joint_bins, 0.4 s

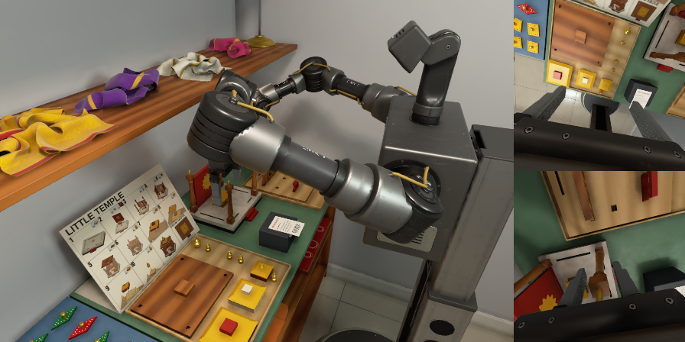R joints 102 28 -122 79 -66 15 -124, 604 -293 173, 0 0 -100, -100 7 0, 46. L joints 117 21 -101 102 -84 24 171, 506 149 354, 0 0 -100, 0 -100 0, 110. Torso joints 779. Base. Camera 135 860 884, 32 -80 -51, -93 -37 0

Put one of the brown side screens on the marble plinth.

133 153 125 126 133 138 103 97 128 128 128 128 128 128 127 255 128 128 128 128
